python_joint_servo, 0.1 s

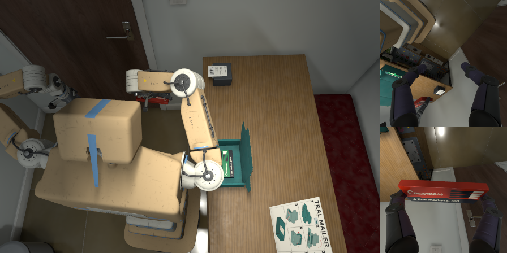R joints 111 -14 -110 84 -70 3 99, 415 8 371, 33 0 -94, 2 100 0, 126, tips 0 -81 142, 0 80 142. L joints 107 61 -91 135 -84 10 31, 318 298 404, 15 -15 -98, 71 71 0, 72, tips 0 45 146, 0 -44 147. Torso joints 697. Base. Camera -190 -270 1501, 39 7 -92, 13 -99 -3
right.servo_j([1.933, -0.244, -1.914, 1.465, -1.226, 0.060, 1.732])
right.gripper.move(0.126)
right.move_thumb(0.000, -0.081, 0.142)
right.move_index(0.000, 0.080, 0.142)
left.servo_j([1.873, 1.057, -1.580, 2.353, -1.462, 0.177, 0.539])
left.gripper.move(0.072)
left.move_thumb(0.000, 0.045, 0.146)
left.move_index(0.000, -0.044, 0.147)
torso.move(0.697)
base.move(0.000, 0.000, 0.000)

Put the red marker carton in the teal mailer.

right.servo_j([1.933, -0.246, -1.914, 1.462, -1.226, 0.062, 1.731])
right.move_thumb(0.000, -0.067, 0.148)
right.move_index(0.000, 0.059, 0.149)
left.servo_j([1.873, 1.059, -1.580, 2.352, -1.462, 0.176, 0.536])
left.move_thumb(0.000, 0.044, 0.146)
left.move_index(0.000, -0.045, 0.147)
base.move(0.005, 0.011, -0.071)
